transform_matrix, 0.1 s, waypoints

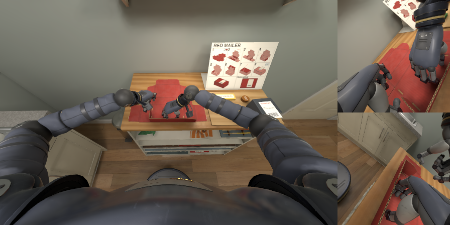R 465 -20 900, 0 -8 -100, -1 100 -8, 42, tips 15 19 125, 21 76 125, 4 75 125, -12 76 122, -27 78 109. L 512 102 966, 7 -8 -99, -88 46 -10, 32, tips 16 -14 108, 16 -79 109, 7 -43 74, -10 -40 66, -21 -39 59. Base. Head 0 57. Camera 116 0 1497, 54 0 -84, 0 -100 0
right matrix: -1.000 -0.014 0.003 0.465 -0.014 0.996 -0.084 -0.020 -0.002 -0.084 -0.996 0.900; gripper: 0.042; thumb: 0.015 0.019 0.125; index: 0.021 0.076 0.125; middle: 0.004 0.075 0.125; ring: -0.012 0.076 0.122; little: -0.027 0.078 0.109
left matrix: -0.462 -0.884 0.074 0.512 -0.886 0.457 -0.078 0.102 0.036 -0.102 -0.994 0.966; gripper: 0.032; thumb: 0.016 -0.014 0.108; index: 0.016 -0.079 0.109; middle: 0.007 -0.043 0.074; ring: -0.010 -0.040 0.066; little: -0.021 -0.039 0.059
base: 0.000 0.000 0.000
head: -0.002 0.998

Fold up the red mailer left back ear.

right matrix: -1.000 -0.013 0.001 0.465 -0.013 0.992 -0.127 -0.025 0.001 -0.127 -0.992 0.886; gripper: 0.046; thumb: 0.015 0.018 0.124; index: 0.021 0.082 0.126; middle: 0.003 0.076 0.126; ring: -0.012 0.075 0.122
left matrix: -0.586 -0.805 0.094 0.531 -0.809 0.576 -0.117 0.110 0.040 -0.145 -0.989 0.965; index: 0.016 -0.079 0.108; middle: 0.007 -0.043 0.073; ring: -0.010 -0.040 0.065; little: -0.021 -0.039 0.058
